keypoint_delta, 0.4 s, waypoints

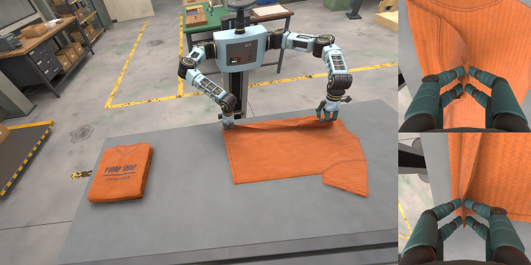R 66 785 799, -1 98 22, 6 22 -97, 0, tips 19 -10 129, 19 6 128, -19 8 129, -19 -9 129. L 563 735 728, 0 100 -3, 6 -3 -100, 0, tips 19 10 129, 19 -6 128, -19 -9 128, -19 8 128. Base. Camera 1635, -10 71 70, 99 13 0

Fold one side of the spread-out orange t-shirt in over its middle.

R501509488500497507500499508t500518491i500475484m500473483r500528483 L502547480499499500500500491t500482491i500526484m500528482r500474483 B500500500
